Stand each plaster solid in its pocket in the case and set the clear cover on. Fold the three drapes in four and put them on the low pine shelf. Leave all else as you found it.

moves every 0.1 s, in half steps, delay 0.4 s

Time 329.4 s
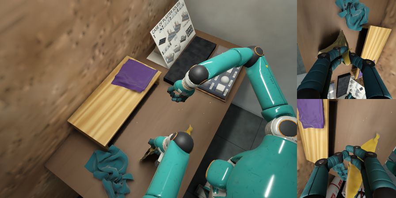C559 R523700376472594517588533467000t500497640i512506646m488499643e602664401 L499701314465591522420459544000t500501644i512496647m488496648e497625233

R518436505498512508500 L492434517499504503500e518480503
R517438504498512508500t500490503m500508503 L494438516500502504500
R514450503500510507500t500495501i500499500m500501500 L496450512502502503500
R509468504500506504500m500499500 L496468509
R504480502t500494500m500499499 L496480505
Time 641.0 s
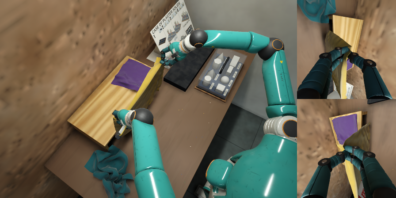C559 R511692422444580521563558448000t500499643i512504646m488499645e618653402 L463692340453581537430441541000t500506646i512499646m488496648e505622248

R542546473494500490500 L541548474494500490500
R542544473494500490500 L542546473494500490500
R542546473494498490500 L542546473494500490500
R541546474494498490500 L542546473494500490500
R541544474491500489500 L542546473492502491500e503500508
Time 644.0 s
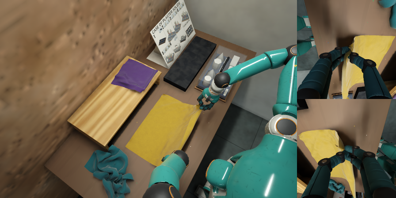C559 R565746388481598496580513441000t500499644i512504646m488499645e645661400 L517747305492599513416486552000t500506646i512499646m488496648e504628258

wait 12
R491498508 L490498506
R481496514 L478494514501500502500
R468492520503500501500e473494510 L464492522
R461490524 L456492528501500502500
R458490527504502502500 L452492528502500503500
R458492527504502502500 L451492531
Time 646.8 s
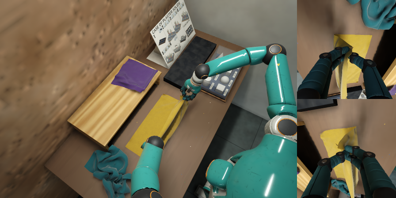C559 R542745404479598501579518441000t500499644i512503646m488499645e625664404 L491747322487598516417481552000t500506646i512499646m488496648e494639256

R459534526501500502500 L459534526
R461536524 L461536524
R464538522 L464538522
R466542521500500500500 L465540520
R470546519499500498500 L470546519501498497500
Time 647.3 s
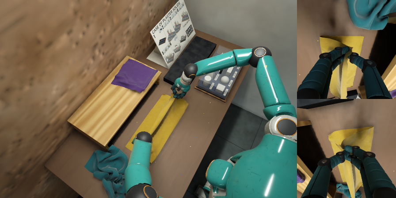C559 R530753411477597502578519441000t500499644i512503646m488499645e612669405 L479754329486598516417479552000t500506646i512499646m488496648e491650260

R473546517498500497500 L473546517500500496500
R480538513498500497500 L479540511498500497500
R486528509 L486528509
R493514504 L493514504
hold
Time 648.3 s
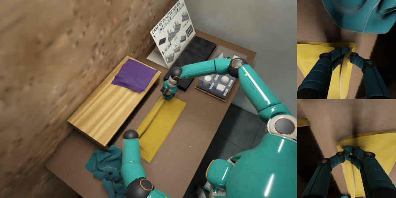C559 R517770419479598500579517441000t500499644i512503646m488499645e595683402 L466771337488598516416482552000t500506646i512499646m488496648e489673267

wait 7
R502498499 L502498499
R507490496 L507490496
R515478490 L514478491499500498500
R525464484501502497500 L524464485
R533456481 L533456481
R537456477 L540458477e507440484
R542462473499500498500 L542462473499500498500e508444486
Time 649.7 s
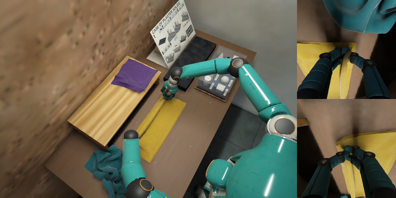C559 R517770419479598500579517441000t500499644i512503646m488499645e596682403 L467771337489598516416482552000t500506646i512499646m488496648e489672267

R546466471498498497500 L546468471498500497500
R549474469e542470502 L549474469498502497500
R549476469498500497500 L549476469498502497500
R550476471 L550478471498500497500
R552484470498500497500 L552484470498500497500
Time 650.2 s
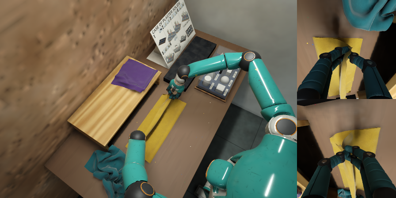C559 R526759413480598501579516441000t500499644i512503646m488499645e606673405 L476760331489598515416483552000t500506646i512499646m488496648e489657262

R552488467498500497500 L552488467498500497500
R552494467498500497500 L552494467496500498500
R552498467498500497500 L552500467498500497500
R555504468497500495500 L554504466498500497500
R554504469 L552504467498500497500
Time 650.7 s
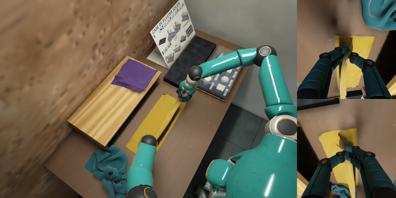C559 R540752405483598500579514441000t500499644i512503646m488499645e619667405 L490754323492599514416486552000t500506646i512499646m488496648e492646258

R542504473 L542504473498500497500e517480508
R529502482497500499500 L529502482e514486508
R515500490 L515502490
R505500497499500498500
hold
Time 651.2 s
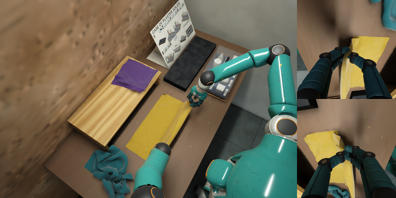C559 R555752395485599498580510441000t500499644i512503646m488499645e631664404 L504753313494599512416489553000t500506646i512499646m488496648e496639258

hold
hold
hold
hold
hold
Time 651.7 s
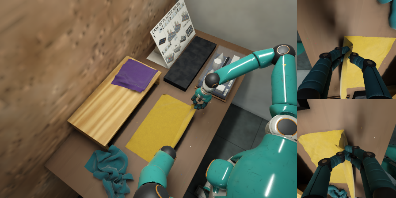C559 R559753393486599497580509440000t500499644i512503646m488499645e634664403 L508754311495599512416490553000t500506646i512499646m488496648e498637259

hold
R490496506 L490496506
R480492513501500502500 L480490513501500502500
R469488522502500503500 L468488520502500503500
R459486528503500505500 L459486526500500504500
R455490530503500505500 L453490527500500504500
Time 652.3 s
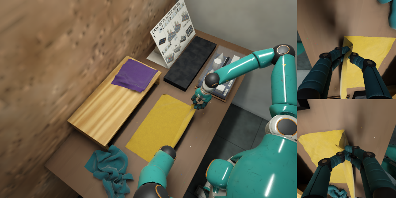C559 R559752393486599497580509440000t500499644i512503646m488499645e634664403 L508754311495599512416490553000t500506646i512499646m488496648e498637259

R455496530502500503500e464500503 L453498527502500503500
R454504529502500503500e460502504 L454504529502500503500
R454510529502500503500 L454510529502500503500
R454516529502500503500 L454514529502500503500
R454516529502500503500 L456516528502500503500
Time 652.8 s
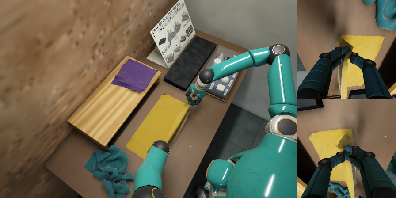C559 R550750399483599499580513441000t500499644i512503646m488499645e629664404 L499751317492599512416487553000t500506646i512499646m488496648e495639257

R458522527502500503500 L458522527502500503500
R459526526 L458526527502498503500
R459528526502502503500 L459528526502498503500
R461530524503502505500 L463532523502500503500
R464536522 L463534521504500502500
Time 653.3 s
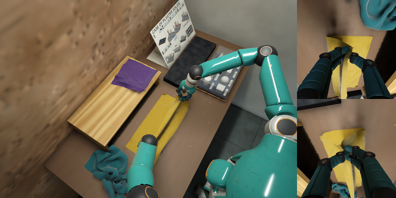C559 R537752407480598500579516441000t500499644i512503646m488499645e618667405 L486754325490598514416484552000t500506646i512499646m488496648e492647259

R465538520 L464536522
R467540519 L466540521500500500500
R470542519499500498500 L470542519499500498500
R478536514498500497500 L478534514499500498500
R485524510 L485524510499500498500
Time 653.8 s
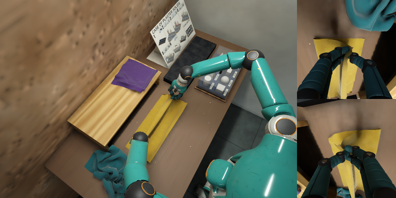C559 R526761414478597501579519441000t500499644i512503646m488499645e607674405 L475762331487598516417481552000t500506646i512499646m488496648e489658263

R493512504 L492512503
R498504501
L500500500
hold
hold
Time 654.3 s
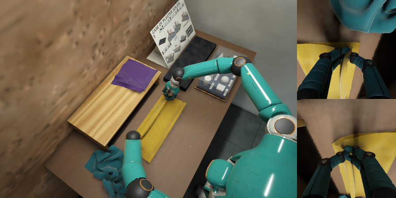C559 R519770418479598500579517441000t500499644i512503646m488499645e598682403 L468772336489598515416483552000t500506646i512499646m488496648e489671267

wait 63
Rt500516490i500486492m500489493 Lt500479487i500513492m500519489
Rt500499498i500501498m500504499 Lt500496495i500498498m500503496
Rt500481501i500513500m500520501 Lt500514499i500482500m500485498
Rt500481502i500520501m500517501 Lt500519500i500477501m500482499
Rt500476502i500521501m500517502 Lt500521501i500477501m500480500
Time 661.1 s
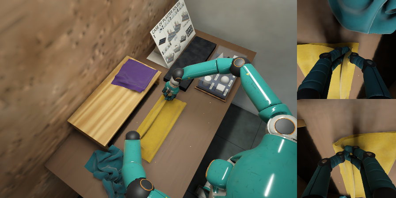C559 R519771418479598501579517441000t500499644i512503646m488499645e597682403 L468772336489598515416482552000t500506646i512499646m488496648e489672267

Rt500487501i500512501m500512501 Lt500510501i500488501m500489501
Rt500494501i500504501 Li500496500
Lt500499500m500499500
Rt500501500i500499500 Li500501500
hold
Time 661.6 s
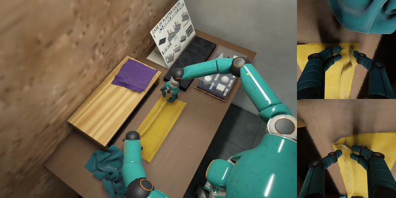C559 R519771418479598501579517441026t500477645i512523646m488518646e597682403 L468772336489598515416482552030t500525645i512477646m488478646e489672267

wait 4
R499502503499500498500 L497502502499500498500
R496502505498500497500 L489504505498500497500
R495498508498500494500 L483500503498500497500
R495488508498500494500 L481488500498500497500
R496476505 L486476500500500496500
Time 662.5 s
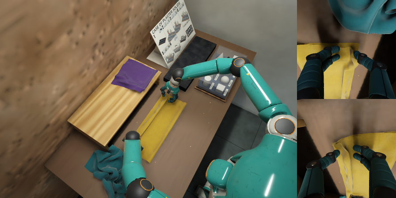C559 R519771418479598500579517441032t500475645i512524647m488524646e597682403 L468772336489598515416483552032t500525645i512476646m488476646e489672267

R499470503499500498500 L492470495
R502468496499498498500 L500468493499496498500
R503468489501494497500e502474499 L508468490498490497500
R504470483502492496500 L514470489500486496500
R504472481501490494500 L518472487500486496500
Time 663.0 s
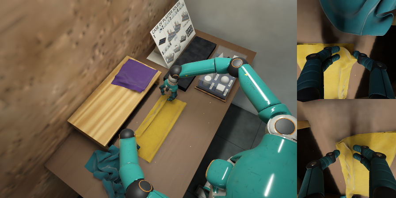C559 R518768420483599499580513441032t500475645i512524647m488524646e594682402 L464769336492599513416486552032t500525645i512476646m488476646e488674267

R509474480501490494500 L518474484498486494500
R507472481500492496500 L518474487498486494500
R506472480500492496500 L518472487497484495500
R503472479500490496500 L518472487497484495500
R505476482502492496500 L516476488498488494500
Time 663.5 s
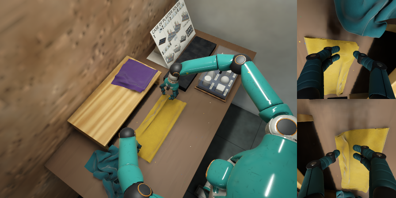C559 R519759416487599498584510447032t500475645i512524647m488524646e595676402 L467761333494599512410490543032t500525645i512476646m488476646e488667263

R503484486501494497500 L511482491500492496500
R502490492 L506490494499494498500
R501496497 L503496498
hold
hold
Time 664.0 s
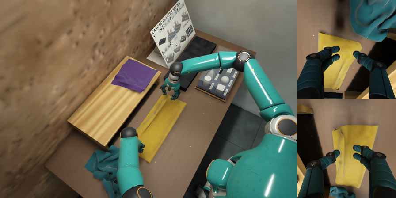C559 R521752411490600498588508453032t500475645i512524647m488524646e597672402 L472754330498599510405495531032t500525645i512476646m488476646e488659260

R499502498t500499500i500501500m500501500 L499502503t500502500i500499500m500498500
R491506494501500497500t500495500i500505500m500505500 L504506510499504498500t500505500i500495500m500495500
R484514489501502494500 L511514517497510499500
R473522484501504494500 L515524528494516499500
R467530481500506493500 L518530536493518500500
R463532478501508490500 L521530541493520500500
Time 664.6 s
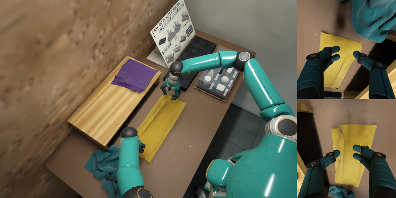C559 R521751410491600498588507454032t500475645i512524647m488524646e597671402 L472753329498600509405495529033t500526645i512476646m488475646e488658259

R462532477501508490500 L520532539493520500500
R466536479500506493500 L521536537493518500500
R472540482501504494500 L520540532496516500500
R479544485 L518544524498510501500
R484546489 L513546518
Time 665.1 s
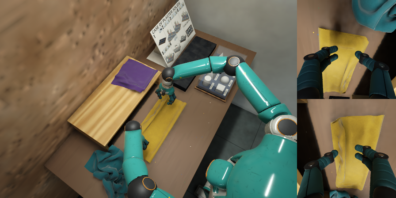C559 R514758405497600499587501450042t500470645i512529647m488529646e585676398 L477759337500600504410498543042t500530645i512471646m488471646e491667269

R490540492 L510540512500500500500
R494526494 L507528507
R498514497 L505514504
hold
hold
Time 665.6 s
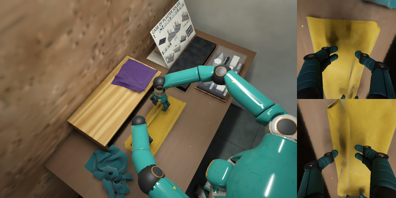C559 R506769401502600499585498447042t500470645i512529647m488529646e574684392 L482771345500600500415500553042t500530645i512471646m488471646e497679279

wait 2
R498502501 L500502500
R498504501 L500504500
R500504500 L500504500
L500504500
R500502500
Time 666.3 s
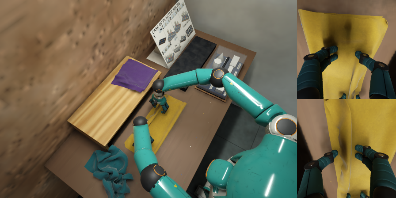C559 R506773400502600499585498447042t500470645i512529647m488529646e573686391 L483774346500600500415500553042t500530645i512471646m488471646e499682281

R500504500 L500504500
R500504500
L500502500
hold
hold
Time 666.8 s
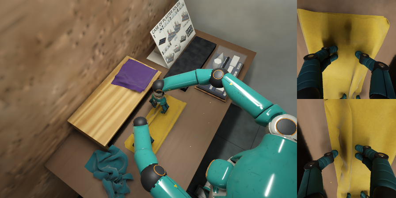C559 R506773400502600499585498447042t500470645i512529647m488529646e573687391 L483775346500600500415500553042t500530645i512471646m488471646e499683281

R502502499 L500502500i500500501
hold
R500504500 L500504500
R498504501
R500504500
R500506500
L498504501
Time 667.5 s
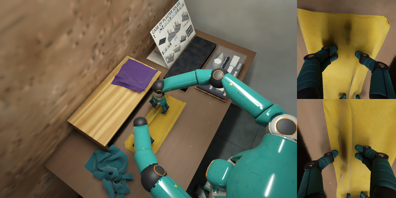C559 R506774400502600499585498447042t500470645i512529647m488529646e573687391 L483776346500600500415500553042t500530645i512471647m488471646e499683281

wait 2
Rt500495500i500505500m500504500 L500504500
R502504499t500484500i500515500m500515500 L502504499
R505502497t500479500i500520500m500519500 L502502496
R508502497t500480499i500520499m500519499 L504502495
R506502498t500487499i500515499m500513499 L506502494
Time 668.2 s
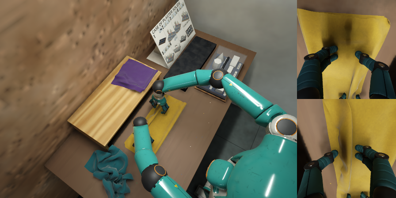C559 R506774400502600499585498447042t500470645i512529646m488529646e573688390 L483776346501600500415501553042t500530645i512471647m488471646e499684281

R507502496t500501500 L506502494
R507500496t500506501i500504500m500503500 L506502494i500497501
R505502497i500500501m500500501 L508502495
R505502497i500495501m500495501 L507504496i500496501
R507504496t500503500i500492500m500493500 L506504494
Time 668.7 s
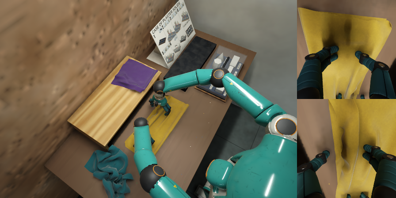C559 R507775399502600499585498447086t500448644i512551646m488550646e574687391 L484776345501600500415500553041t500530645i512473646m488471646e498682280

R505504497i500492500m500493500 L506504494i500496501
R503504498i500493500m500494500 L506504494i500495501
Ri500495500m500495500 L504504495
Ri500495500 L503504498i500494501
Ri500496501m500497501
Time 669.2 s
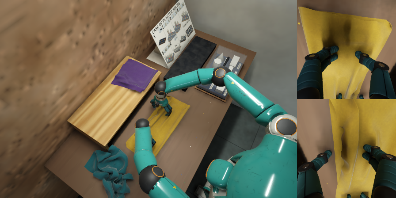C559 R509775398502600499585498447077t500454645i512548646m488547646e575686392 L486776344501600500415500553041t500530645i512473646m488471646e497680279

L502502499
Li500495501
hold
Ri500499500
R498502501t500504500i500495500m500495500 L500500500
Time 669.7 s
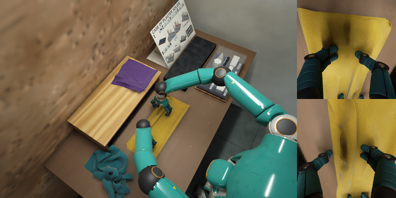C559 R509775398502600499585498447071t500455645i512543646m488543646e575686393 L487776343501600500415500553042t500530645i512471646m488471646e497680279

R499486498501496502500t500512500i500488500m500488500 L502486499500496500500i500497501
R500466496502492503500t500512500i500488500 L503468498500490500500
R496450486502484503500t500501500i500499500m500499500 L507452493499482503500i500502499
R496450474502478503500t500508499i500494499m500494499 L514452489498476501500i500503499
R493462467501472502500t500503500i500496500m500496500 L519466486500472500500i500503499
R488478463500470500500t500507499i500494499m500494499 L518480484500470500500
R486488459498468501500t500516496i500487497m500487497 L520490483499470498500
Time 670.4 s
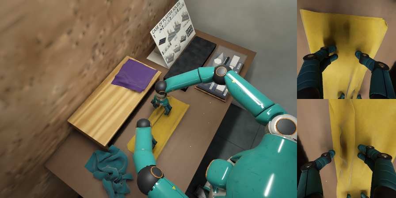C559 R509771398501600500587499450052t500465645i512534647m488534647e577683394 L487772343501600500413500550044t500530645i512467647m488471646e496676278

R486490459500468500500t500503500i500498500m500497500 L520490483499468498500
R488490458500468500500t500496501i500503501m500502501 L522490482500468500500
R487488456500468500500i500506502 L523492481500470500500
R487488456500468500500 L522492482499468498500
R485490457500470500500m500502500 L521492480499468498500
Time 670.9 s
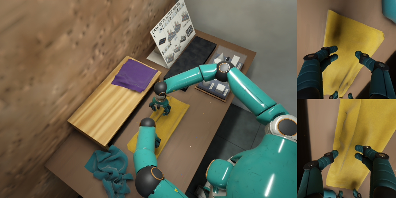C559 R506762389499600500597501474036t500474644i512526646m488527646e576678393 L492764339500600500403500526042t500530645i512470646m488471646e496665275

R486492459500470500500 L522494482500470500500
R488494458500468500500 L522496482500470500500
R485496457500470500500 L523496483500468500500
R484498456500470500500 L520498483500468500500
R483500458500470500500 L518500484499470498500
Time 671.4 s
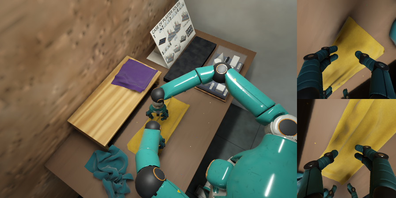C559 R502759377499600500600501504041t500470645i512529647m488528647e572677390 L498761333500600500400500495042t500530645i512470646m488471646e497657273

R483502458500472500500 L518500487501470497500
R483502458500472500500 L518502487500468500500
R482504457500470500500 L518502487500468500500
R482506457500470500500 L518502487500470500500
R483506458500472500500 L518502487499470498500
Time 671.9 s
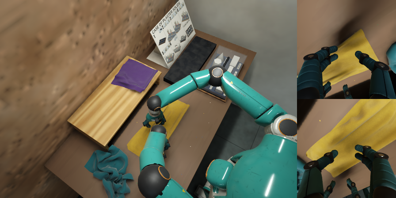C559 R498758365500600500594500533042t500470645i512529647m488529647e566677385 L503760328500600500406499466042t500530645i512470646m488471646e499651273

R482504460500472500500 L518504484499468498500
R482506460500470500500 L518504487500468500500
R482506457500470500500 L518504487500470500500
R483504458501472502500 L518502487500470500500
R486502466499478503500 L514502489500476500500
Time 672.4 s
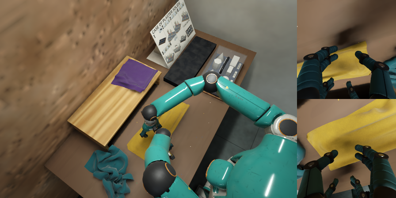C559 R493759353500600500581500558042t500470645i512529647m488529647e559679379 L508761325500600500421500439042t500530645i512470646m488471646e503646275

R490502476498484501500 L512502493500484500500
R495504489 L504502495500490500500
R498502497500498500500
hold
hold
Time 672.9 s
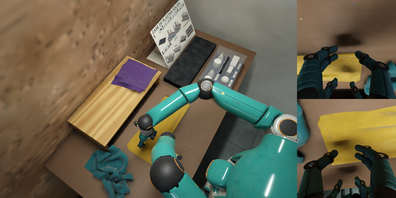C559 R488760342500600500563500577042t500470645i512529647m488529647e554681372 L513761321500600500441500420042t500530645i512470646m488471646e508642277

B501500500
B509504499
B522510498
B533515498
L491504501 B536517498
B528513498
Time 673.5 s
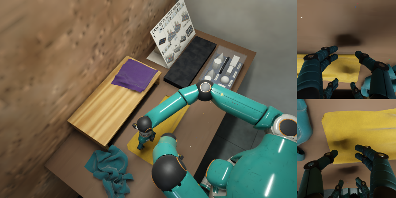C559 R487760341500600500561500580042t500470645i512529647m488529647e553682370 L513762320500600500444500417042t500530645i512470646m488471646e509641278

B513506499
hold
hold
hold
hold
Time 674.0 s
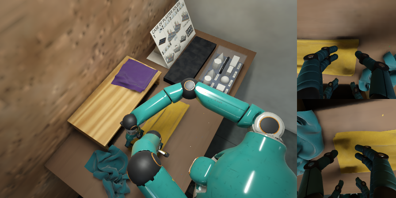C559 R470761344500600500561500579042t500470645i512529647m488529647e537682373 L495762323500600500444500417042t500530645i512470646m488471646e493641280

hold
hold
hold
hold
hold
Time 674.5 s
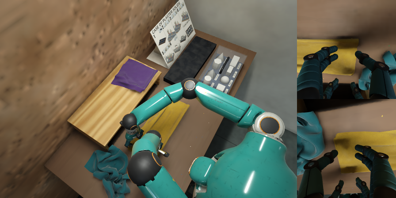C559 R471760344500600500561500579042t500470645i512529647m488529647e537682373 L497762323500600500444500417042t500530645i512470646m488471646e492641281

R500508500 L500508500
R500518500 L500518500
R499530498502502499500 L500528500
R499536498 L501536502502500499500
R499538498502502499500 L501540502
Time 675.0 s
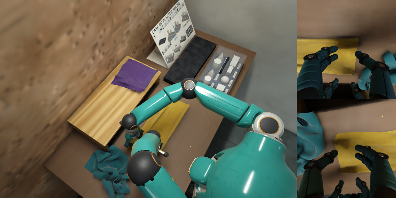C559 R471760344500600500561500579042t500470645i512529647m488529647e537682373 L496761323500600500444500417042t500530645i512470646m488471646e492641281

R500536500502502499500 L500538500
R500530500502502499500 L502530499
R500522500502502499500 L500522500
R499512498 L500512500
hold
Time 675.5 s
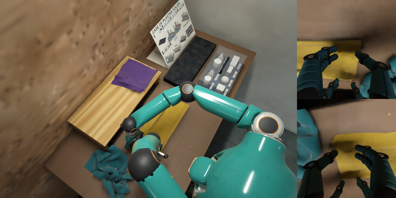C559 R471768344501600501562499578042t500470645i512529647m488529647e535686371 L497769323500600501444501417042t500530645i512470646m488471646e492647284

hold
hold
hold
R500502500 L500502500
R500504500 L500504500
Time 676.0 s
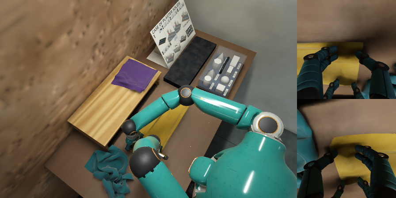C559 R471773344502600502563498577042t500470645i512529647m488529647e535690369 L497775323500600501443501418042t500530645i512470646m488471646e493650286

R500506500 L500506500
R500508500 L500506500
R500508500 L500506500
R500508500 L500508500
R500508500
R500508500 L500506500501500497500
Lt500500501
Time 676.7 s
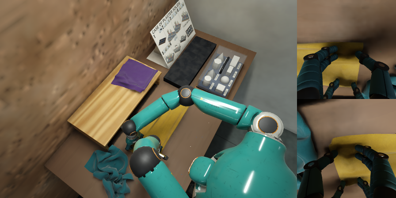C559 R471774344501600502563498577042t500470645i512529647m488529647e535690369 L497775323500600501443501418042t500530645i512470646m488471646e493651287

hold
Rt500500501 Lt500497500i500503500m500503500
Lt500495499i500505499m500504499
hold
Li500502500m500502500
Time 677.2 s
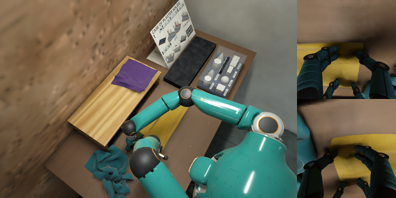C559 R471775344502600502563497577042t500470645i512529646m488529646e534691368 L497776323500600501444501417042t500530645i512470646m488471646e492651286

Lt500499500
Rm500500501 Lt500500501m500500501
L501506502500500500500i500499500
hold
L500504500498500501500t500500501
R500506500 Li500499501
L500506500m500499500
